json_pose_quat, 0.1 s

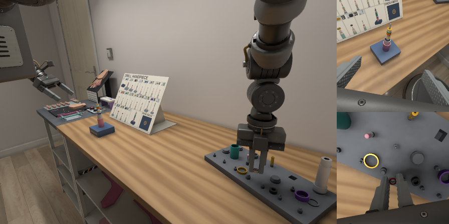R 270 -678 67, 0 0 -100, -18 -98 0, 14. L 542 129 211, 13 -72 -68, -98 -18 0, 110. Camera -221 -543 390, 93 21 -31, 20 -98 -5
{"right": {"position": [0.270, -0.678, 0.067], "rotation": [0.000, 0.996, -0.090, 0.002], "gripper": 0.014}, "left": {"position": [0.542, 0.129, 0.211], "rotation": [0.257, 0.703, -0.587, 0.310], "gripper": 0.110}}

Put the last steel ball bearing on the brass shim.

{"right": {"position": [0.292, -0.630, 0.088], "rotation": [0.000, 0.997, -0.072, 0.002], "gripper": 0.000}, "left": {"position": [0.542, 0.130, 0.210]}}
